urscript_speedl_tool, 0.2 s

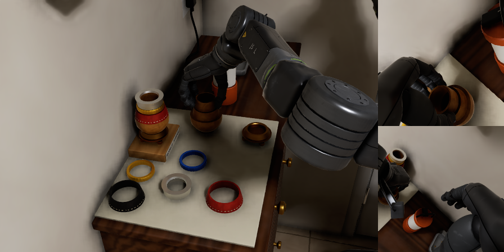R 142 316 895, 0 100 0, -100 0 9, 96, tips 15 -12 123, 21 106 124, 4 106 125, -13 107 122, -28 104 102. L 12 536 800, 0 100 0, 87 0 -50, 40, tips 15 -19 124, 21 -74 125, 4 -74 125, -12 -68 122, -28 -71 109. Camera 622, -3 60 80, 100 5 0

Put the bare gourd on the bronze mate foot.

speedl(in_tool([0.000, 0.000, 0.000, 0.00, 0.00, 0.00]), a=5) # right
rq_move(0) # right
set_thumb([0.000, 0.000, 0.000]) # right
set_index([0.000, 0.000, 0.000]) # right
set_middle([0.000, 0.000, 0.000]) # right
set_ring([0.000, 0.000, 0.000]) # right
set_little([0.000, 0.000, 0.000]) # right
speedl(in_tool([0.002, 0.017, -0.055, 0.00, 0.00, 0.00]), a=5) # left
rq_move(188) # left
set_thumb([-0.003, -0.006, -0.001]) # left
set_index([-0.004, 0.016, -0.005]) # left
set_middle([0.000, 0.008, -0.001]) # left
set_ring([0.000, 0.013, 0.000]) # left
set_little([0.000, 0.013, 0.000]) # left
